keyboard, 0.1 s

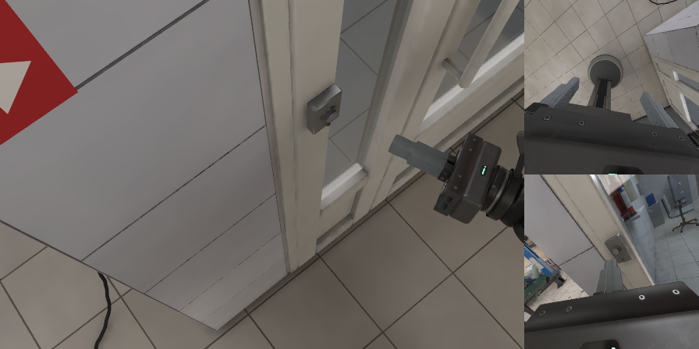R 139 701 287, -88 -2 48, 45 34 83, 0. L -81 522 -311, 0 100 0, 12 0 99, 110. Camera 1879, -6 94 34, 100 7 0

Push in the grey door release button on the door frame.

R> a9 f2 w2
